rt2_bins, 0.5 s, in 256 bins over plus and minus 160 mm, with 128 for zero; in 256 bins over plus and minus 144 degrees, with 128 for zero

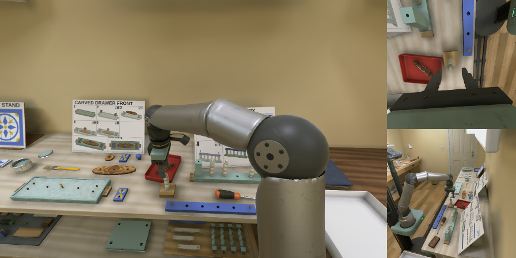R 454 283 141, 0 0 -100, -100 0 0, 50. Camera 22 154 584, 86 3 -52, 4 -100 0

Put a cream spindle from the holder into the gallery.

0 130 127 100 128 128 128 138
